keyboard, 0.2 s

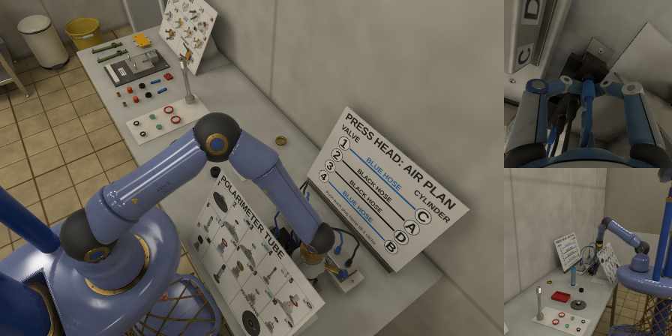R 151 936 305, 0 100 0, -83 0 -56, 4, tips 0 -13 132, 5 7 132, -8 2 133. Base. Camera 982, 0 81 59, 100 0 0

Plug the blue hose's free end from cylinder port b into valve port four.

> f3 x4 thumb 0 11 -7 index -12 -6 -12 middle 13 -7 -12
